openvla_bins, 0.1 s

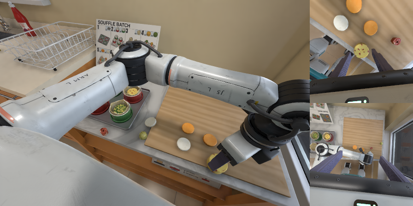R 163 -161 48, 14 40 91, 91 32 -28, 128. L 211 176 370, 0 67 74, 90 -33 29, 71. Head 25 48. Camera 463, 0 -67 -74

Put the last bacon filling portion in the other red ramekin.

128 128 128 128 128 128 255 128 131 132 128 128 128 135 128 128
